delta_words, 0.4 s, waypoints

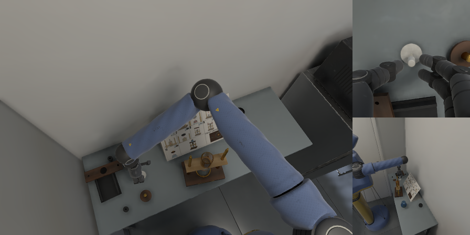R -229 1277 306, 0 100 0, 20 0 -98, 27, tips 0 -25 177, 15 24 178, -15 24 178. Base. Camera 1342, -1 89 46, 100 1 0

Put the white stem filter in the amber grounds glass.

R right 0 close 12t500505500i500495500m500493500 B500500500
